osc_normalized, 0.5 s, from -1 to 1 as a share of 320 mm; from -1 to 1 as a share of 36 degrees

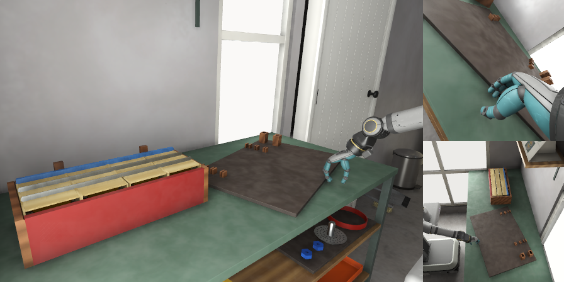R 506 -243 20, -10 -3 -99, 96 26 -10, 31, tips 12 17 105, 20 61 106, 5 60 105. Base. Camera 91 663 428, 74 -60 -30, -63 -78 2

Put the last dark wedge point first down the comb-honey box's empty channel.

[0.112, 0.031, 0.003, 0.000, 0.000, 0.000, 0.23, 0.000, 0.000, 0.000, 0.000, 0.000, 0.000, 0.001, 0.008, 0.002, 0.000, 0.000, 0.000]
